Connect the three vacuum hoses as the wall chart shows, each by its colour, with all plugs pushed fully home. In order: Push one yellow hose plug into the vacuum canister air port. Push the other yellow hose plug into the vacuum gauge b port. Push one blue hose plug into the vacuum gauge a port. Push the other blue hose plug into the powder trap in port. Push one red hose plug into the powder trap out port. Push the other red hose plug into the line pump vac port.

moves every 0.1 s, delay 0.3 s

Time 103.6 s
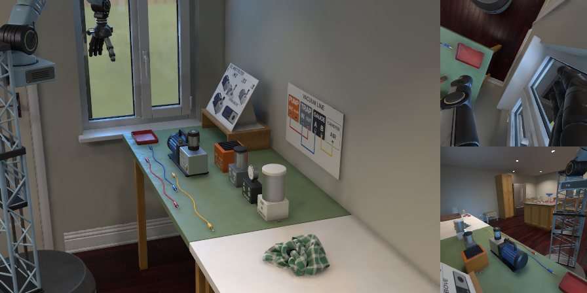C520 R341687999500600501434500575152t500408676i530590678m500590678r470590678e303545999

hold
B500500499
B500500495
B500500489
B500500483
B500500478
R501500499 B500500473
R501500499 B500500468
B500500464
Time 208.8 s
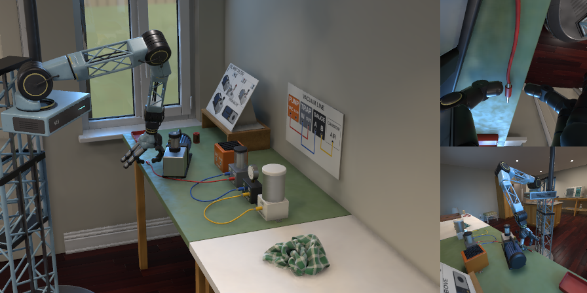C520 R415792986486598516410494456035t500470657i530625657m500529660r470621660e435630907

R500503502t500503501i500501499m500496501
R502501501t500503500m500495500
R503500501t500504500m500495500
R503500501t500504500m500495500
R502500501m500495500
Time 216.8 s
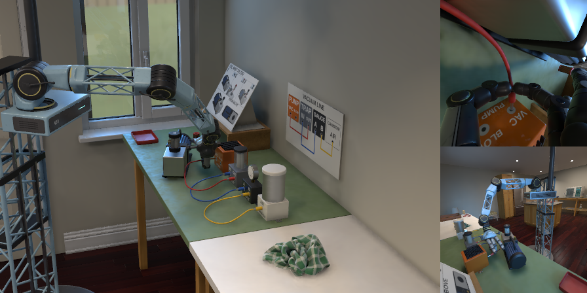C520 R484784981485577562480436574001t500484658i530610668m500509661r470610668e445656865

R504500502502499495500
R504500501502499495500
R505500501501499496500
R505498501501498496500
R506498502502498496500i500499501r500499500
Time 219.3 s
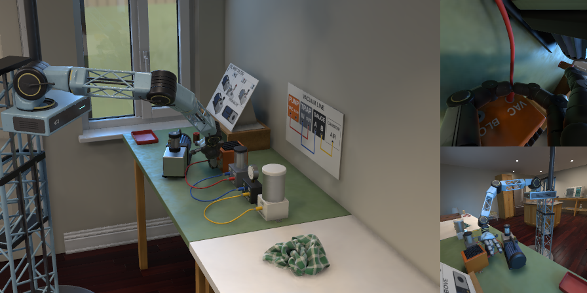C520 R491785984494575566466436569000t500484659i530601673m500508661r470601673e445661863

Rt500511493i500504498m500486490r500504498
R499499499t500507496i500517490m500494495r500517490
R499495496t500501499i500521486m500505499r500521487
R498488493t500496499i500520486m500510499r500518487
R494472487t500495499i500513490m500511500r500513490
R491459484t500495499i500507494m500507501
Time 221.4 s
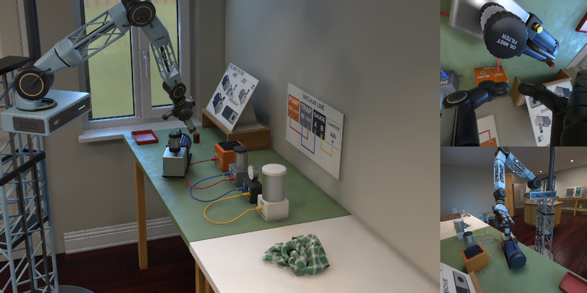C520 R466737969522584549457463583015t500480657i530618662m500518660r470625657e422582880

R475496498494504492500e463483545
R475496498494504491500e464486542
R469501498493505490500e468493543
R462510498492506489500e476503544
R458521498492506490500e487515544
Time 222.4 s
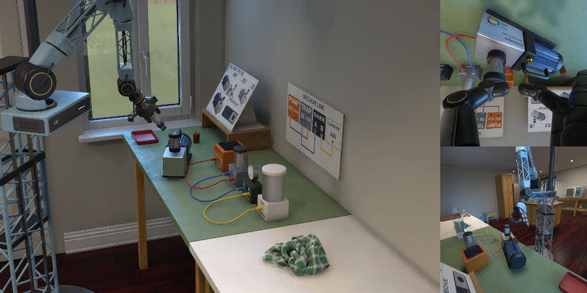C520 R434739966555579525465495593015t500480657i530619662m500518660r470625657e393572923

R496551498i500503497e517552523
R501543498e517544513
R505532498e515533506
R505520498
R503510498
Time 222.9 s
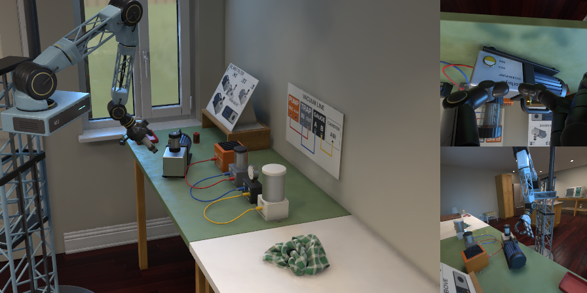C520 R425767965557579524466497594015t500480657i530625657m500518660r470625657e403599940

hold
R500500500
R500500500
R500500500
R502500499
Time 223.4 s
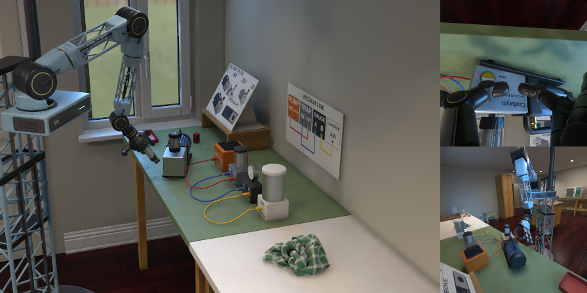C520 R427778964557579524465497594015t500480657i530624657m500518660r470625657e407610942

R507499499
R512499499
R513500499
R513500499
R514500499
R517499499500499500500t500500501
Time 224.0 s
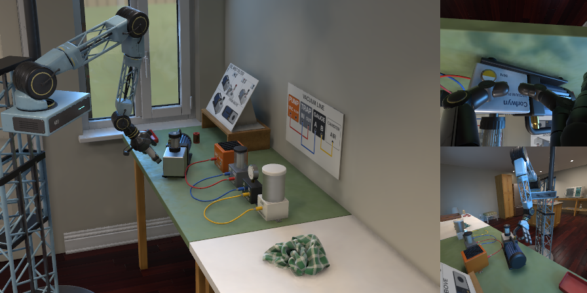C520 R430778964557579524466497594015t500480657i530624657m500518660r470625657e408609941

R524499499500495500500t500498502
R530499498500492499500t500497503
R534499498500490499500t500495504
R536499500500489500500t500491506e520498472
R537500501500488500500t500488508e521497470
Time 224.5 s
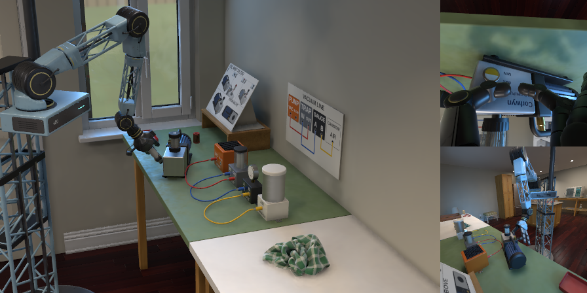C520 R433778963556579524466497594010t500484655i530624657m500518660r470625657e409609939

R537500501501487500500t500485509e520498471
R537501502501486501500t500483510
R536501503501486502500t500481510
R537501503501486502500t500480511
R538501504501486502500t500478511
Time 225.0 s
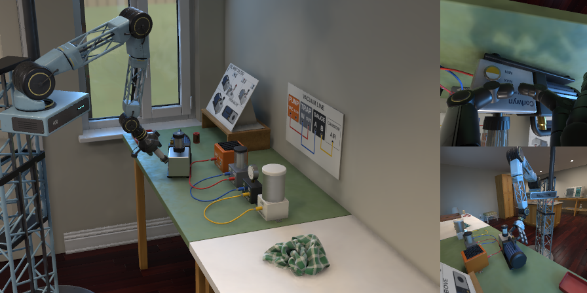C520 R439777961555578529457498590006t500489653i530624657m500518660r470625657e414609933

R539501505501486502500t500477511
R536502506501487502500t500476510
Rt500476510
R524502507t500477509
R513502504
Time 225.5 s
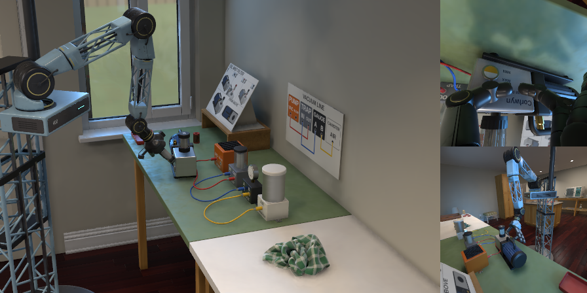C520 R445777959551579535445498584008t500486655i530625657m500518660r470625657e419608926

R503502501t500480507
R494503497t500483505
R488502494t500488503
R485501495t500496500
R487500498t500511496
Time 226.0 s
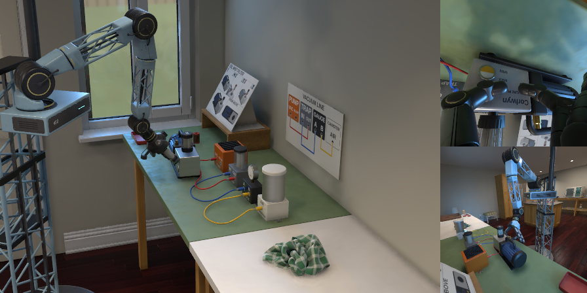C520 R446777960550578537442498581020t500475661i530625657m500518660r470625657e420608924

R493500500t500515495
Rt500514495
R500499499500499500500t500508497
hold
R500500499
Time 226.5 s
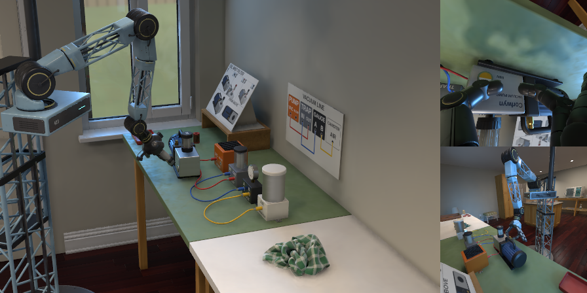C520 R441778958547579540439497579023t500472661i530625657m500518660r470625657e421609923

R498499498t500496500m500505500
R493494497500501501500t500492500m500508500
R486484493499502502500t500489500m500511500e493482497
R478470487496503504500t500488500m500511500e483463495
R473459482494505507500t500488503m500512503e477447487
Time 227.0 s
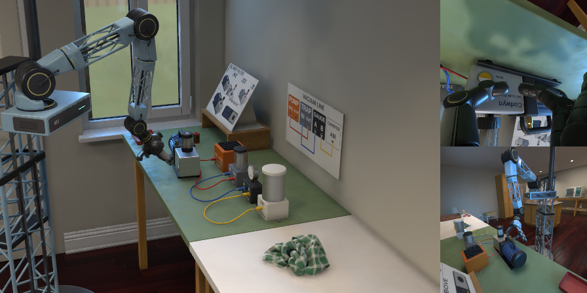C520 R440777958546579540438497578016t500479658i530625657m500519660r470625657e421608923

R472455480493507510500t500488509m500512509e480442470
R475457480492507512500t500492508e480444464
R479464482493507513500e472450477
R482472486494506511500e467459492
R487481491495504508500t500498501e474473499
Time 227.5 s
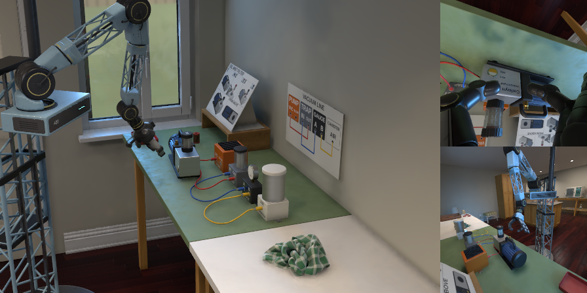C520 R429761950541586531444497583050t500463661i530625657m500536664r470625657e413588915

R493489494497502505500t500500499e484484500
R498495497
Rt500500499
hold
hold
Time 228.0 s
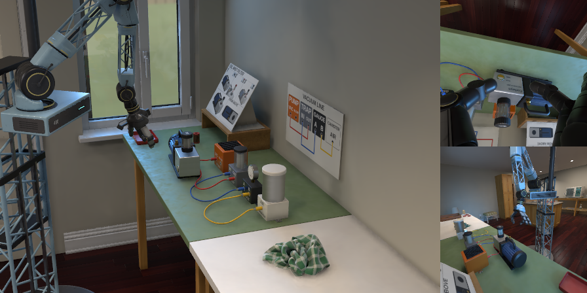C520 R420748943529594520452496588060t500457668i530625657m500541669r470625657e400569909

hold
hold
hold
hold
hold
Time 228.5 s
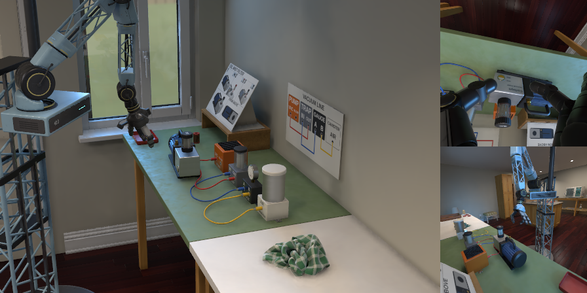C520 R420747943528594519453496588060t500457667i530625657m500541669r470625657e400569909

hold
hold
hold
hold
hold
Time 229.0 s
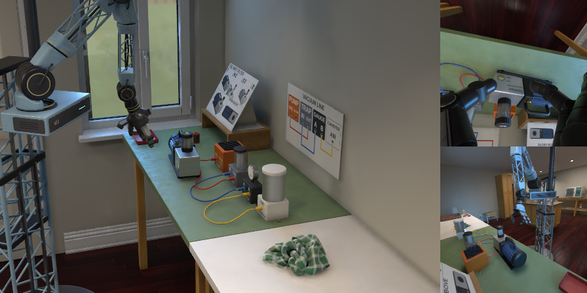C520 R420747943528594519453496588060t500457667i530625657m500541669r470625657e400569909

hold
hold
hold
hold
hold
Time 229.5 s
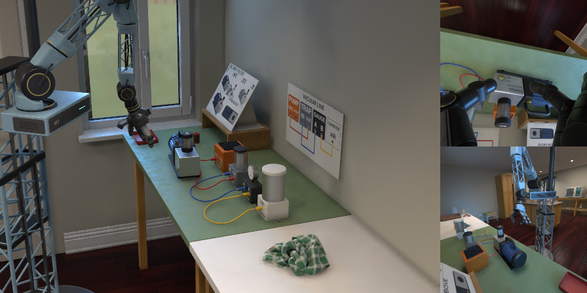C520 R420747943528594519453496588060t500457667i530625657m500541669r470625657e400569909

done
